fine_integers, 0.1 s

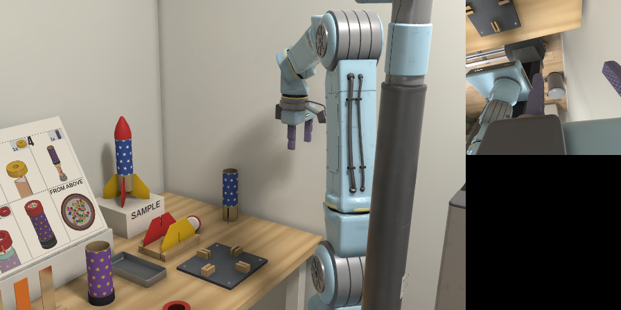R 336 -280 290, 0 0 -100, 0 -100 0, 72. Camera -258 825 660, 54 -78 -30, -82 -57 1
33629,-28036,28981,31413,3,3,7199

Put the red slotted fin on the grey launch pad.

33913,-27888,29380,31466,-546,-99,3199
